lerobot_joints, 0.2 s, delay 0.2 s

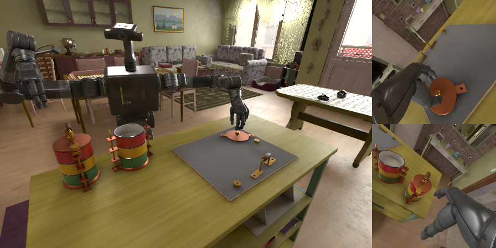R joints 107 83 -45 119 101 -100 25, 368 -353 276, 0 0 -100, 97 25 0, 96, tips 15 -12 123, 24 105 124, 6 106 125, -10 40 66, -22 39 60. L joints 134 98 -112 112 83 -65 12, 440 468 83, 0 -1 -100, -100 7 0, 46, tips 15 -16 124, 24 -77 125, 6 -78 125, -10 -40 66, -22 -39 60. Torso joints 168. Base. Camera 1186 -70 508, -85 30 -43, 33 94 1
{"right_j1.pos": 107.1, "right_j2.pos": 82.6, "right_j3.pos": -45.0, "right_j4.pos": 118.9, "right_j5.pos": 101.4, "right_j6.pos": -100.3, "right_j7.pos": 25.3, "right_grip.pos": 100, "right_thumb_x.pos": 15.1, "right_thumb_y.pos": -12.3, "right_thumb_z.pos": 123.0, "right_index_x.pos": 24.0, "right_index_y.pos": 105.4, "right_index_z.pos": 124.4, "right_middle_x.pos": 6.1, "right_middle_y.pos": 106.3, "right_middle_z.pos": 125.3, "right_ring_x.pos": -9.7, "right_ring_y.pos": 39.7, "right_ring_z.pos": 66.4, "right_little_x.pos": -21.6, "right_little_y.pos": 38.7, "right_little_z.pos": 60.0, "left_j1.pos": 133.9, "left_j2.pos": 97.6, "left_j3.pos": -112.2, "left_j4.pos": 111.9, "left_j5.pos": 83.3, "left_j6.pos": -65.2, "left_j7.pos": 12.0, "left_grip.pos": 48, "left_thumb_x.pos": 14.9, "left_thumb_y.pos": -16.1, "left_thumb_z.pos": 124.2, "left_index_x.pos": 23.7, "left_index_y.pos": -77.4, "left_index_z.pos": 125.2, "left_middle_x.pos": 6.1, "left_middle_y.pos": -77.6, "left_middle_z.pos": 125.1, "left_ring_x.pos": -9.8, "left_ring_y.pos": -39.9, "left_ring_z.pos": 65.6, "left_little_x.pos": -21.7, "left_little_y.pos": -38.8, "left_little_z.pos": 59.9, "t1.pos": 168.4, "forward.pos": 0.0, "left.pos": 0.0, "turn_left.pos": 0.0}

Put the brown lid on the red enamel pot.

{"right_j1.pos": 107.0, "right_j2.pos": 82.6, "right_j3.pos": -45.1, "right_j4.pos": 119.0, "right_j5.pos": 101.3, "right_j6.pos": -100.1, "right_j7.pos": 25.3, "right_grip.pos": 100, "right_thumb_x.pos": 14.9, "right_thumb_y.pos": -12.0, "right_thumb_z.pos": 123.1, "right_index_x.pos": 24.1, "right_index_y.pos": 105.4, "right_index_z.pos": 124.3, "right_middle_x.pos": 6.0, "right_middle_y.pos": 106.3, "right_middle_z.pos": 125.3, "right_ring_x.pos": -9.7, "right_ring_y.pos": 39.7, "right_ring_z.pos": 66.9, "right_little_x.pos": -21.3, "right_little_y.pos": 38.9, "right_little_z.pos": 60.3, "left_j1.pos": 135.0, "left_j2.pos": 99.5, "left_j3.pos": -117.1, "left_j4.pos": 108.8, "left_j5.pos": 83.6, "left_j6.pos": -61.5, "left_j7.pos": 5.8, "left_grip.pos": 48, "left_thumb_x.pos": 15.0, "left_thumb_y.pos": -15.9, "left_thumb_z.pos": 124.3, "left_index_x.pos": 23.7, "left_index_y.pos": -77.5, "left_index_z.pos": 125.2, "left_middle_x.pos": 6.0, "left_middle_y.pos": -77.7, "left_middle_z.pos": 125.1, "left_ring_x.pos": -9.8, "left_ring_y.pos": -40.0, "left_ring_z.pos": 65.7, "left_little_x.pos": -21.6, "left_little_y.pos": -38.8, "left_little_z.pos": 60.0, "t1.pos": 169.3, "forward.pos": 0.0, "left.pos": 0.0, "turn_left.pos": 0.0}
